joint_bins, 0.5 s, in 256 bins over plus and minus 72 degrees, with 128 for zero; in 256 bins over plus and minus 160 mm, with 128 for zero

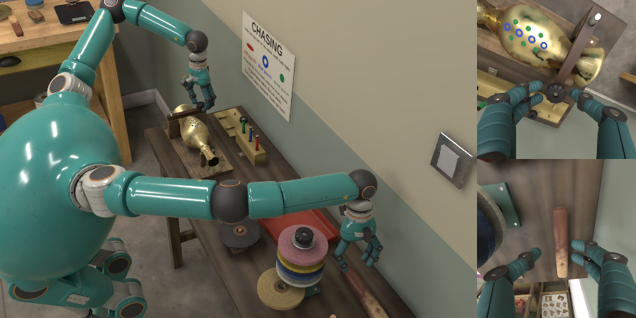R joints 126 77 -106 45 104 -85 -4, 610 -572 99, 0 -19 -98, 100 -7 1, 46, tips 0 -32 145, 12 31 146, -12 31 147. L joints 153 73 -117 105 -63 75 163, 508 212 129, 1 0 -100, -38 93 0, 42, tips 0 30 145, 12 -29 146, -12 -29 147. Torso joints 338. Base. Camera 3 -1144 1092, 33 69 -64, 90 -43 1

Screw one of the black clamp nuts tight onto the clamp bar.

128 128 128 128 128 128 128 94 128 128 128 128 128 128 128 128 128 123 129 134 128 126 131 73 22 128 121 127 128 136 128 128 135 127 128 128 128 128
